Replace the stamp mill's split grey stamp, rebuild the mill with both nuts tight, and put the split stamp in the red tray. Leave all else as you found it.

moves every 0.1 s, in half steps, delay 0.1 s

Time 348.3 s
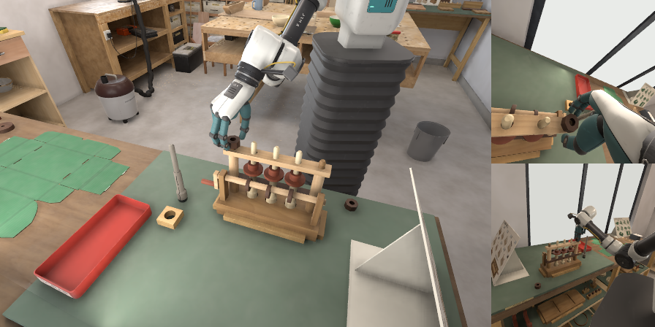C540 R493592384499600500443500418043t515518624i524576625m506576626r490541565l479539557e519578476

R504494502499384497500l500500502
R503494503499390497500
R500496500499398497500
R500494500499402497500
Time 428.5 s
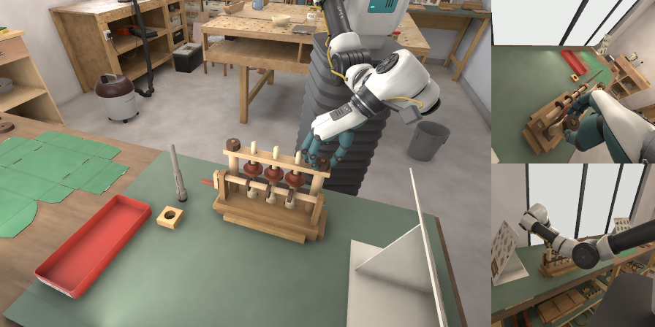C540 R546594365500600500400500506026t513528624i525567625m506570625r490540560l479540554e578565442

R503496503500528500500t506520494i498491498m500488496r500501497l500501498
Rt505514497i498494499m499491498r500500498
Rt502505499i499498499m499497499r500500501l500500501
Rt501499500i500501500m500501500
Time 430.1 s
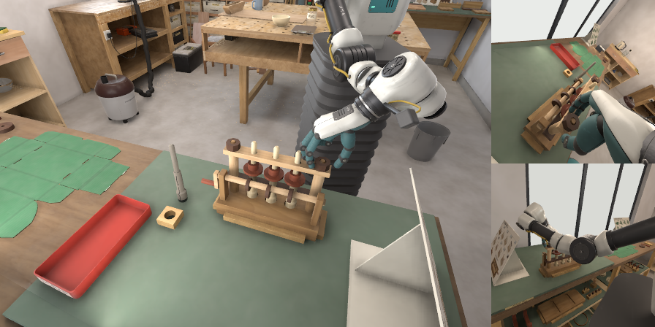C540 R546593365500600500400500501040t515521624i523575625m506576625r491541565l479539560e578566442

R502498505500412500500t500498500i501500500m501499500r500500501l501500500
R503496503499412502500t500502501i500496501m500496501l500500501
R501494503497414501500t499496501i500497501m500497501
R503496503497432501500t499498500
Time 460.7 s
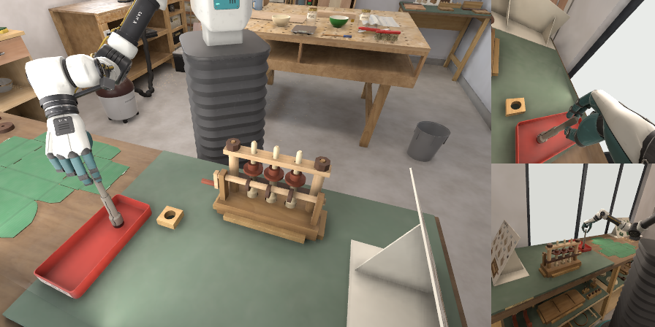C540 R414600360504600492543491410009t515535625i524559626m506559625r490540566l479539559e395573462

Rt501512496i499494498m500496498r500500497
Rt501511497l501500497
Ri499492497r500500497
Rt502507498i499493498r500500497l501501498
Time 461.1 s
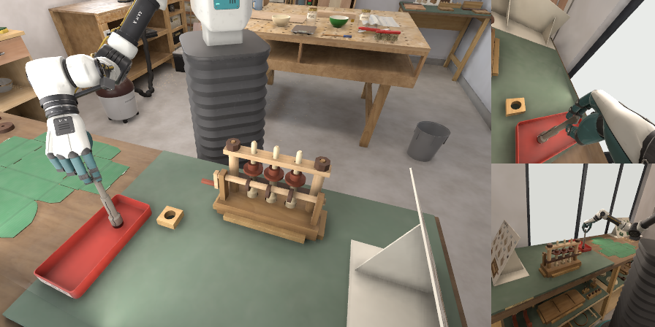C540 R414600360504600492543491410006t514538624i524559626m506557624r490540563l479539557e395573462

Rt502505498i499494498m500499500l500500498
Rt502506498r500500497l500500498
Rl500500498
R501488498r500501497l500501498
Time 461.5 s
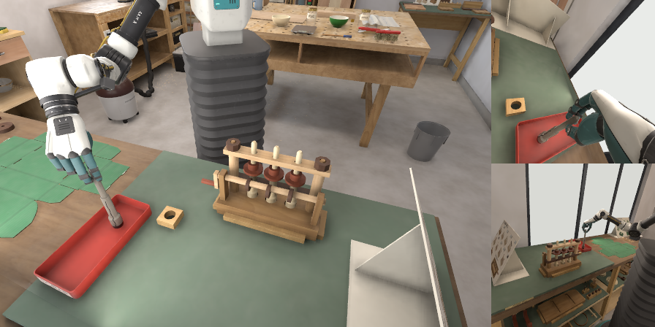C540 R414600360504600492543491410006t514537624i524559625m506557624r491540559l479540554e395573462

R500476496
R495470482
R486478461r499501499l500501499
R480488446500502500500
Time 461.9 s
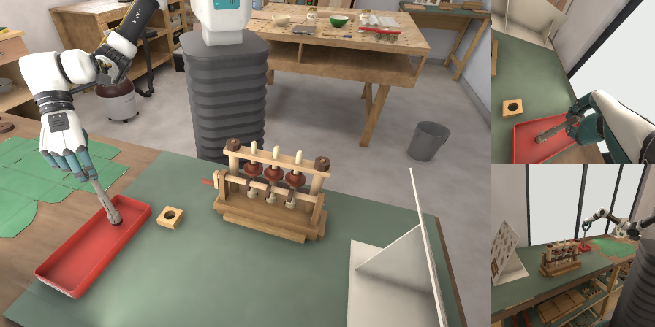C540 R413596356504600492543491410006t514537624i524559625m506557624r490541557l479541553e397572458

R479494438t502508498i498494498m500498499r499501499l500501499
R477494438500504500500t502509498i498493498m500497499r500501499
R477494438t502510497l500500499
R478494440r500501499
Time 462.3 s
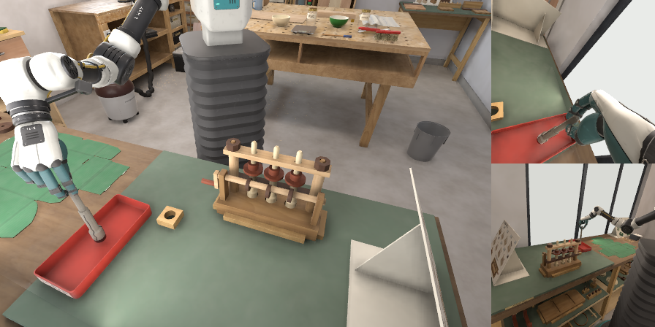C540 R408596343504600493541492409006t514537624i524559626m506557624r490542556l478542552e405566446

R477494442497502501500
R481494448497504501500
R485494461
R493494477
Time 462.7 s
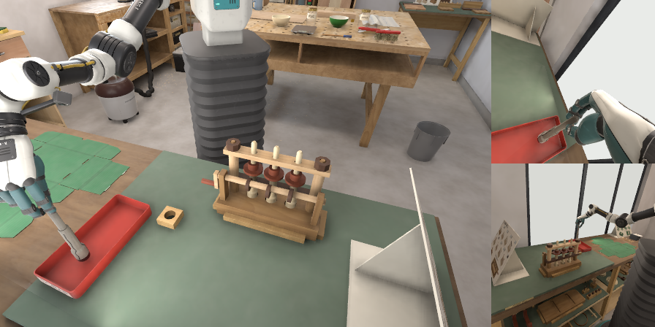C540 R404596332504600493540491409006t514538624i524559626m506557624r490543556l478542551e412554434

R497494492
hold
hold
hold
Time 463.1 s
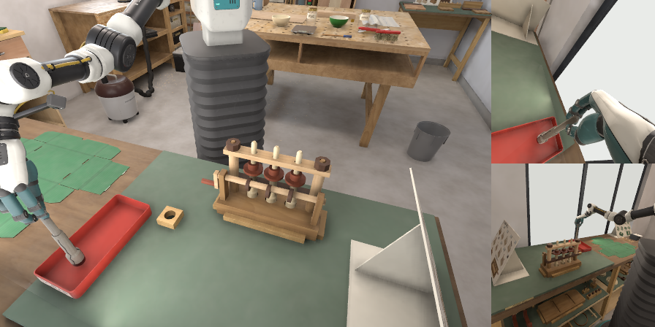C540 R403596331504600492540491409006t514538624i524559626m506557624r490543556l478542551e413552432

hold
hold
hold
hold
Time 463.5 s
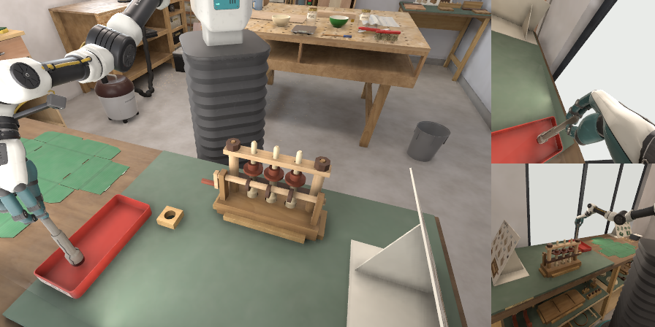C540 R403596331504600492539491409006t514538624i524559626m506557624r490543556l478542551e413552432

R502494505
hold
Rt503509497i498492497m500497498
hold
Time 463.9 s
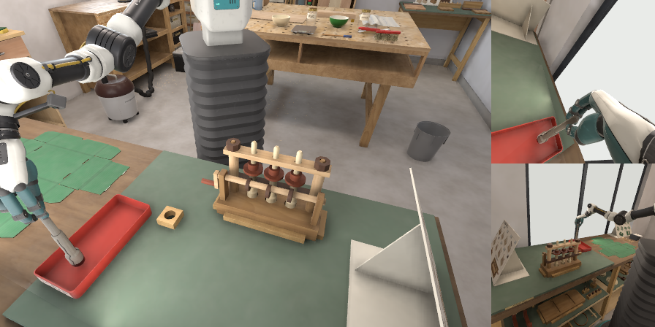C540 R403596331504600492539491409006t515537624i524559626m506557624r490543556l478542551e413552433

hold
R502508505
R503520508
R507520518496494500500
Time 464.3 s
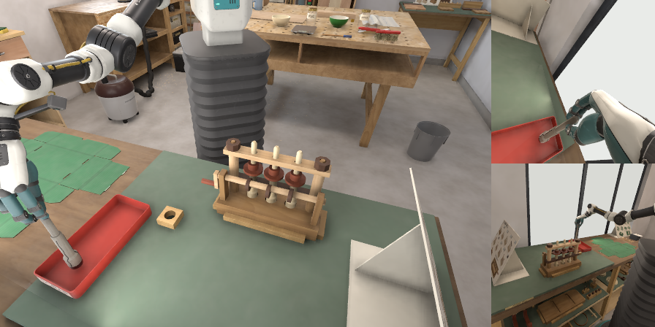C540 R403598331504600492539491409006t515537624i523559626m506556624r490543556l478542551e414553433

R509508530490488498500
R511500540486482496500
R515498546485480495500
R519500547485478495500
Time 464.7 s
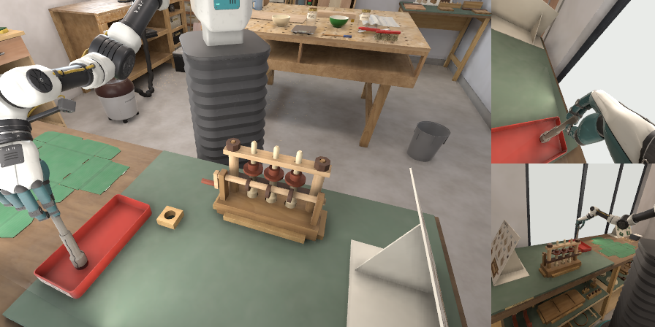C540 R405600337506599484549483414006t515537624i523559626m506556624r490543556l478542551e406562442

R519502547486476496500
R518504545487474499500t502509497m500499500
R517508547489476500500
R519510547490476502500
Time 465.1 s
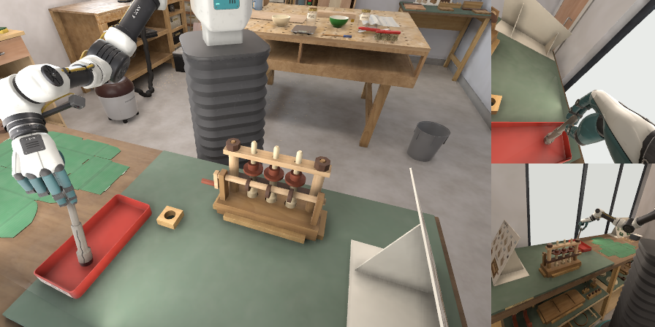C540 R409601346510597477562475425006t515537624i523559626m506556624r490543556l478542551e397567452

R519514547490476502500
R518516545491474505500
R516518544492474508500
R518522543493476510500
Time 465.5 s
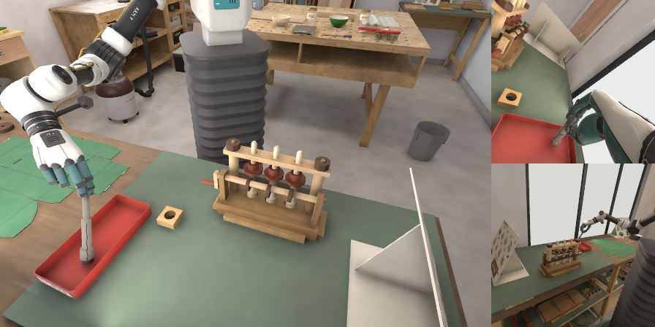C540 R412604354511595472575474439007t515537624i523559626m506557624r490543556l478542551e391569460

R518524543493476510500
R517528540494478513500
R518528538496478514500
R518530534497480516500t501509498i499493498r500501500
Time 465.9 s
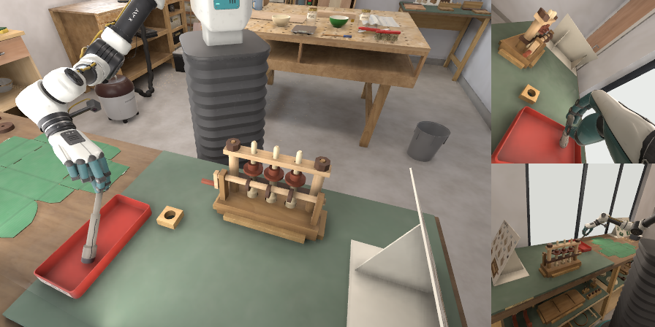C540 R415610362507595469585478452007t515536624i523559626m506558624r490543556l478542551e388571466

R514528528497482516500t500506498i500495498m500498499
R511526520498486514500
R508524517501490513500
R508526512499492513500t501507498
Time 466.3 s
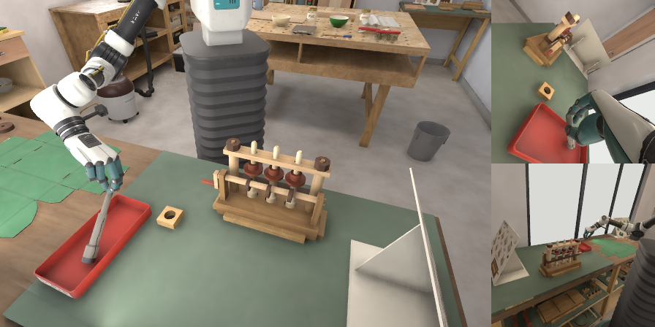C540 R417616366501595468591487462008t515536624i524558625m506558624r490543556l478542551e390574468

R507530509497492512500
R504534506493494510500
R504538502492498508500
R501540498491500505500
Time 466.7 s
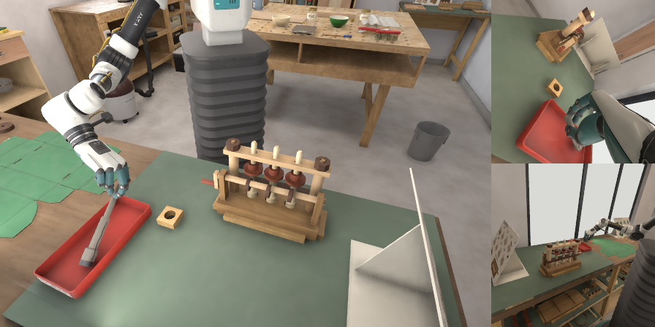C540 R417623367495593465594492466008t515535624i524558625m506558624r490543556l478542551e394577469

R499542497492500503500
R499540497492500503500
R501540498492500503500
R500540500491500505500
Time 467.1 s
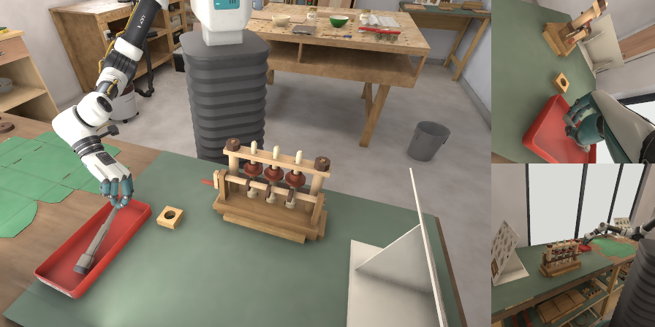C540 R417632366493591460594492466008t515535624i524559625m506558624r490543556l478542551e397580470

R501540503492500503500
R504536506492500503500
R506532507
R504518506497500503500
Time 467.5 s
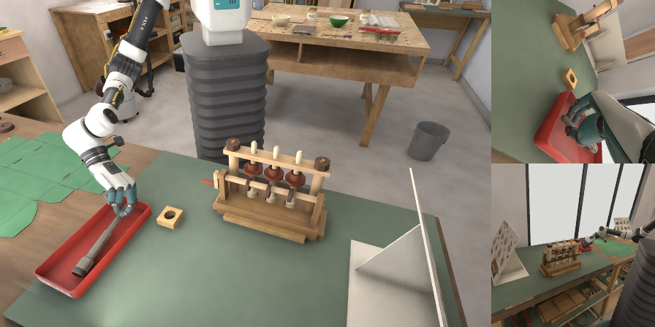C540 R417640367492589455594492467009t515535624i524558625m506558624r490543556l478542551e400583472

hold
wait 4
R502498501
R501498498
hold
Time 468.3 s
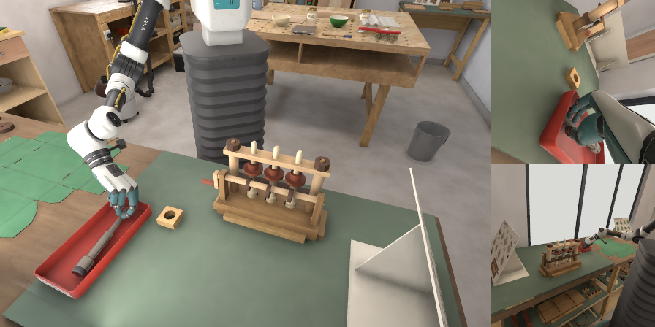C540 R417641367491589455594493467009t515535624i524558625m506558624r490543556l478542551e401583472

Rt502508498
hold
hold
Rt501504499i499498499m500499500
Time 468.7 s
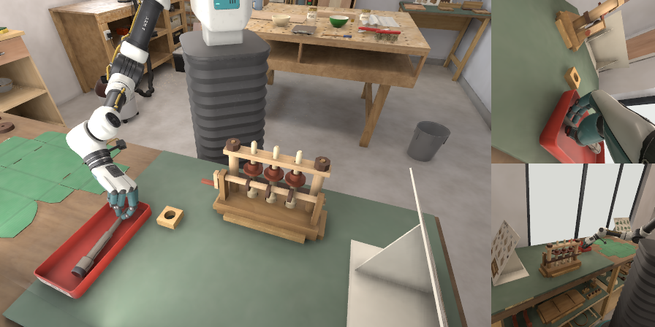C540 R417641366491589455594493467009t515535624i524558625m506558624r490543556l478542551e401583472

Rt499500500i500499500m500500501
Rt500498500i500502500m500502500
Rt500496500i500504500m500505500
Rt500493500i500507500m500508500r500499502l500499501
